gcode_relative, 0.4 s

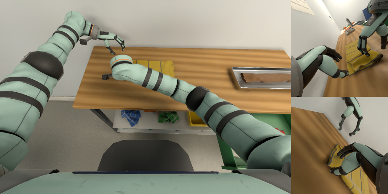R 511 97 891, 11 0 -99, 99 4 11, 44, tips 13 11 105, 18 67 105, 3 68 105. L 625 146 938, -17 -36 -92, -23 92 -32, 40, tips 13 -13 104, 18 -65 105, 3 -66 105. Base. Head 0 55. Camera 127 1 1354, 47 0 -88, 0 -100 0

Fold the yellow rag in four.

T1 G91 G1 X0.1 Y-1.3 Z0.1 A0.0 B0.0 C0.0 S43.8
T2 G91 G1 X0.0 Y0.0 Z0.0 A0.0 B0.0 C0.0 S39.8
